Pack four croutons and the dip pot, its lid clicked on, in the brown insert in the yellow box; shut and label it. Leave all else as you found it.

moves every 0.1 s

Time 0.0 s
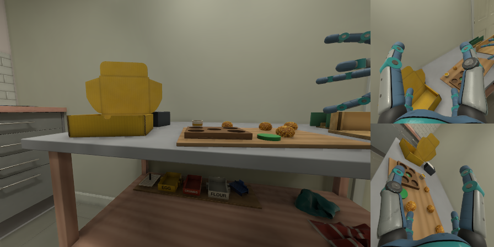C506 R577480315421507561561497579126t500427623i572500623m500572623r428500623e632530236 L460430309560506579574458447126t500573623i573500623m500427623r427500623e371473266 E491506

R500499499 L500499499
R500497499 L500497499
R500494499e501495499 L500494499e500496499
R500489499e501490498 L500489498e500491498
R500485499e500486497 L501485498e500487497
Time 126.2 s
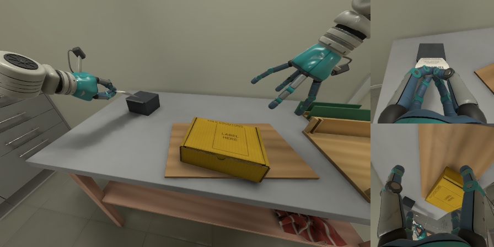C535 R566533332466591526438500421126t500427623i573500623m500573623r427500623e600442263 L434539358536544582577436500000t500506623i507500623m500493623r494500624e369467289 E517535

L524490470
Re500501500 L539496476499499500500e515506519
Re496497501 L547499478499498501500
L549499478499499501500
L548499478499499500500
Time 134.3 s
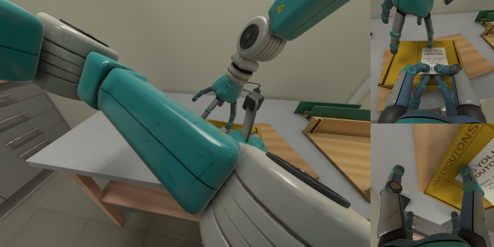C535 R523550339468592525438500422126t500427623i572500623m500573623r427500623e565455276 L528550301529550582578438510018t500516623i515500623m500484623r484500623e458508303 E517535

L499499497497500501500
L498498492494499503500
L496497486489499505500
L493495483485499505500
L484490490487499504500
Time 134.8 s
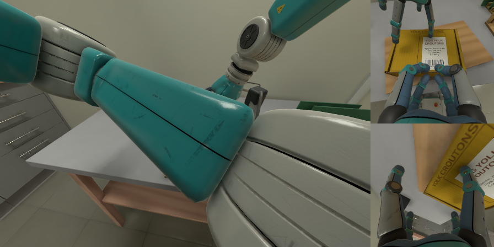C535 R523550339468591525438500422126t500427623i572500623m500573623r427500623e565455276 L525549295524566571582447522018t500516623i515500623m500484623r484500623e457509303 E517535

R500505498 L474484500491500503500
R500498498i499500500 L465480513495500502500
R499492496i501500500 L460479523
R496491487 L458483528e449485517
R493495478 L458487531e444484512
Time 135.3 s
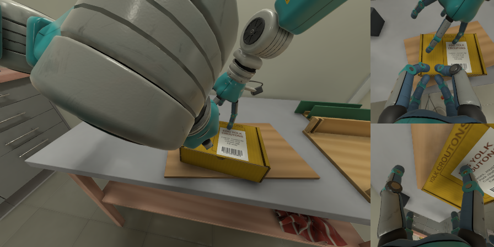C535 R522548335467591526438500421126t500427623i573500623m500573623r427500623e566451275 L505540305522571567583450525018t500516623i515500623m500484623r484500623e437502311 E517535

R494503482 L458489532
R498508493 L461490531
R500508498 L472493523
R501505499i499500500 L483495514
R501504499 L492497507
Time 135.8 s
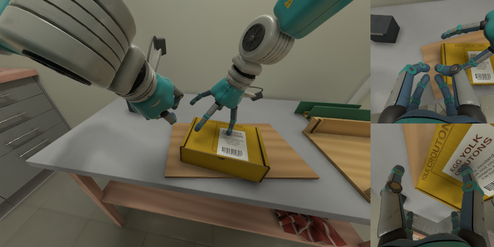C535 R521550332468591526438500422126t500427623i573500623m500573623r427500623e564450275 L489536318522571567583450525018t500516623i515500623m500484623r484500623e413493314 E517535

R500502499
R500497499
R499492496
R496491487
R493496479
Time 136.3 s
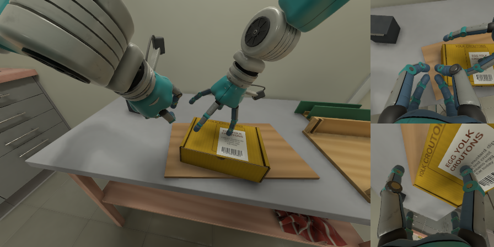C535 R519548328467591526438500421126t500427623i573500623m500573623r427500623e564447274 L489536319522571567583450525018t500516623i515500623m500484623r484500623e412492313 E517535

R495504483
R498509493
R500508498
hold
hold
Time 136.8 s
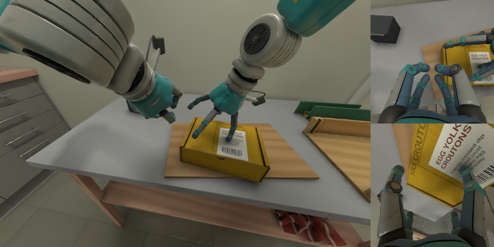C535 R519550325467591526438500422126t500427623i572500623m500573623r427500623e562446274 L489536319522571567583450525018t500516623i515500623m500484623r484500623e412492314 E517535

R500501499
R500496499i501500500
R499491496 L500499499
R496491487
R493497479
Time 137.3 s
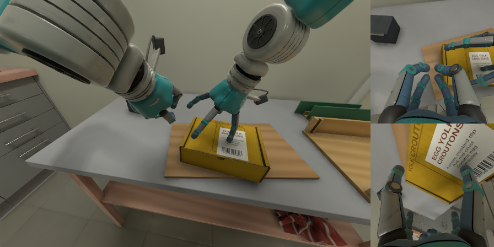C535 R517548321467591526438500421126t500427623i573500623m500573623r427500623e562443273 L489536318522571567583450525018t500516623i515500623m500484623r484500623e412492313 E517535

R495505483
R498509493
R499507498
R500504499i499500500
hold
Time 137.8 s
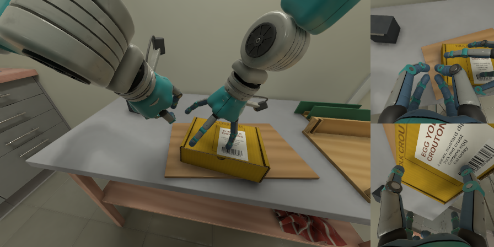C535 R516550318467591526438500422126t500427623i573500623m500573623r427500623e559442273 L489536318522571567583450525018t500516623i515500623m500484623r484500623e412492314 E517535

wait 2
R500502499
R500500499i499500501
R500499499
R500497500
R500497501
